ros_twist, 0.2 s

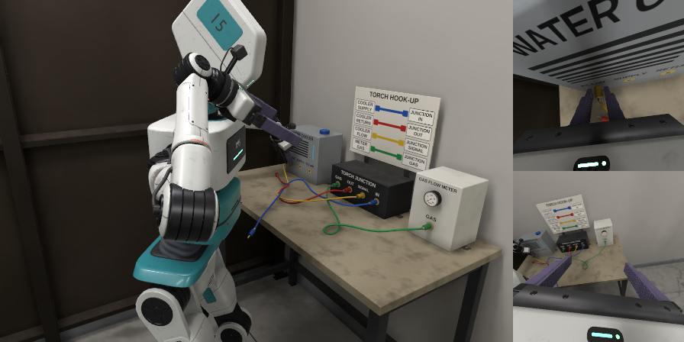R 292 -131 1285, 62 61 -50, 55 -79 -29, 128. L 201 835 889, 24 47 -85, 65 -72 -22, 28. Base. Camera 411 -998 1470, -19 93 -33, 98 21 1

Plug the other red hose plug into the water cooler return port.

right_twist: {linear: {x: 0.000, y: 0.000, z: 0.000}, angular: {x: 0.00, y: 0.00, z: 0.00}}
right_gripper: {position: 0.128}
left_twist: {linear: {x: -0.004, y: -0.013, z: 0.018}, angular: {x: 0.00, y: 0.00, z: 0.00}}
left_gripper: {position: 0.028}
cmd_vel: {linear: {x: 0.000, y: 0.000}, angular: {z: 0.00}}
